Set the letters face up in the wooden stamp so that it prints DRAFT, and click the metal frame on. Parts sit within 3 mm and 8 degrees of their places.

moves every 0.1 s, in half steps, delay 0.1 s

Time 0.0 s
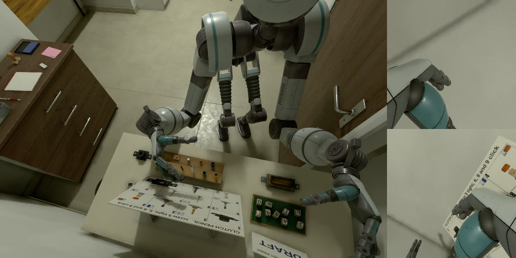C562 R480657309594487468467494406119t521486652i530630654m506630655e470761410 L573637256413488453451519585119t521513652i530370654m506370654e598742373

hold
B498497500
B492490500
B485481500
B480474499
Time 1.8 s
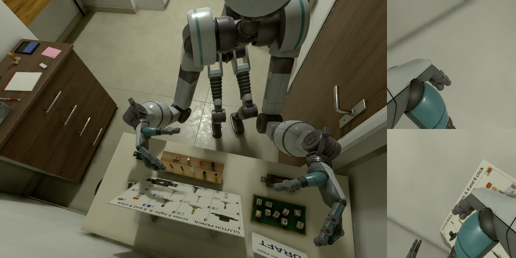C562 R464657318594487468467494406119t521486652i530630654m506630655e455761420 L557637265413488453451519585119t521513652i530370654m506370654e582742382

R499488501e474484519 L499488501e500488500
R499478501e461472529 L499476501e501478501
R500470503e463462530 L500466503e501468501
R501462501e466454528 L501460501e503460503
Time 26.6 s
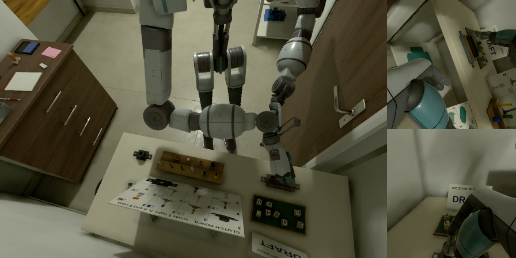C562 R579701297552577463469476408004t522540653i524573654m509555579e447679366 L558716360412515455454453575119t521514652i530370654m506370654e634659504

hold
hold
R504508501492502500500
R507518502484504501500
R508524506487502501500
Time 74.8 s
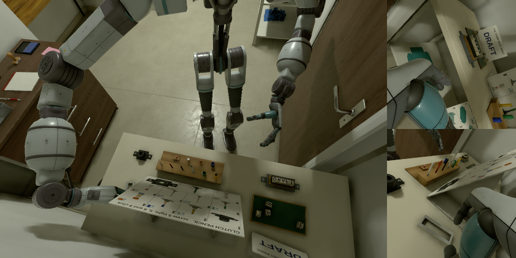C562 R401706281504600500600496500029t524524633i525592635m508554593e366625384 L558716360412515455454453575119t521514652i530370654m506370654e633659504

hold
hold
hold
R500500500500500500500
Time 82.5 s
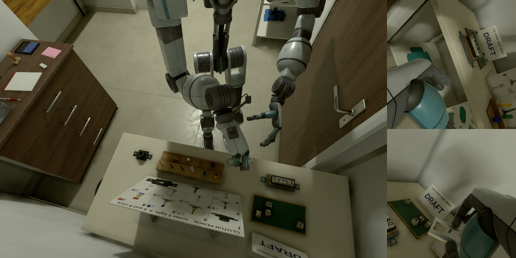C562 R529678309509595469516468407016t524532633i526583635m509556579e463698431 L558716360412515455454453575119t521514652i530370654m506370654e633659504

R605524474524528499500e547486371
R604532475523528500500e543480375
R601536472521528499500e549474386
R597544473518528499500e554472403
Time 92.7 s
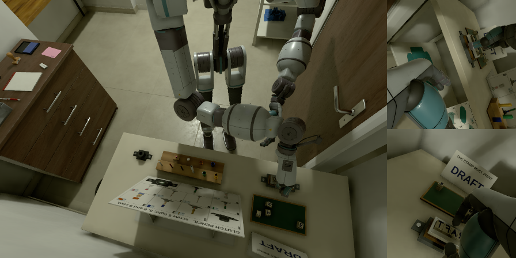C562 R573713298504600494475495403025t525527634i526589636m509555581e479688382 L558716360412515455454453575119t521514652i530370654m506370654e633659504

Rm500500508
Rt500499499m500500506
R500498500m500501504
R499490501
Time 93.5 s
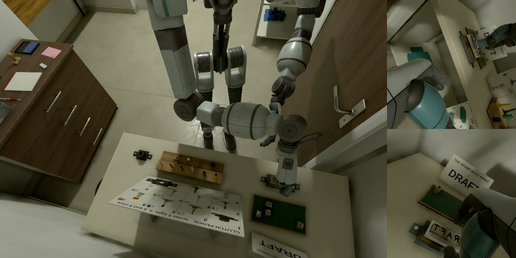C562 R572708298505600493475494403031t524523635i524594637m509554593e479688382 L558716360412515455454453575119t521514652i530370654m506370654e633659504

R481440524480500486500e457510519
R473444532475500480500e443518536
R470444535472500477500e436518540
R470452538473500478500e436516543
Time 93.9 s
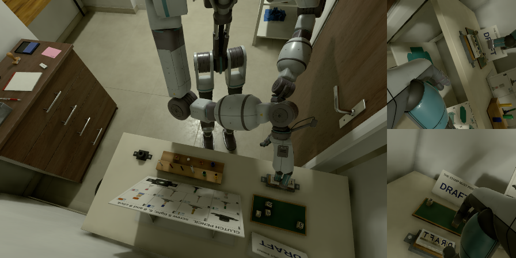C562 R569695303516596479474484405031t524523635i524594637m509554593e472689384 L558716360412514455454453575119t521514652i530370654m506370654e633659504

R471458536479500481500e441512540
R473468532485500487500e454508533
R477474528489500491500e466506525
R486486517e480504514
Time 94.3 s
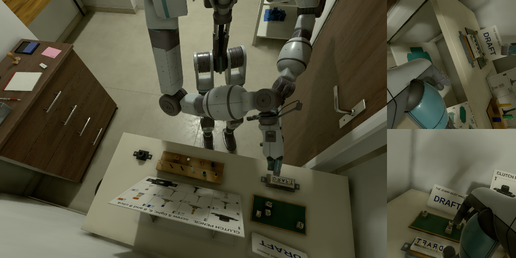C562 R563687309527590466471474408031t524523635i524594637m509554593e460692392 L558716360412515455454453575119t521514652i530370654m506370654e633659504

Re493500504
hold
hold
hold
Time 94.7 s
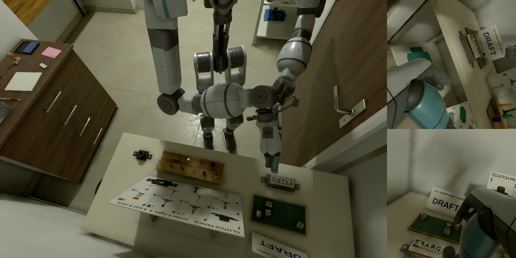C562 R562685311528589465471473408031t524523635i524594637m509554593e457692394 L558716360412515455454453575119t521514652i530370654m506370654e633659504

hold
hold
hold
hold
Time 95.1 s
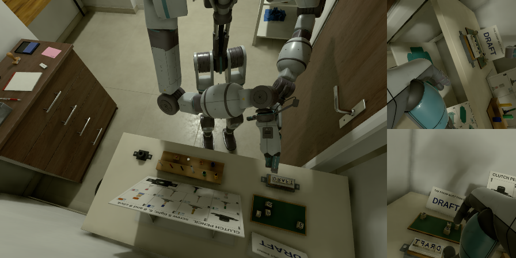C562 R562685311528589465471473408031t524523635i524594637m509554593e457692394 L558716360412515455454453575119t521514652i530370654m506370654e633659504

hold
hold
hold
hold
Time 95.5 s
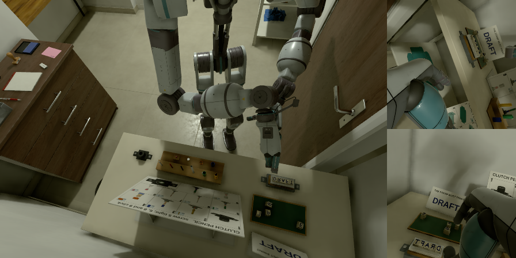C562 R562685311528589465471473408031t524523635i524594637m509554593e457692394 L558716360412515455454453575119t521514652i530370654m506370654e633659504

done
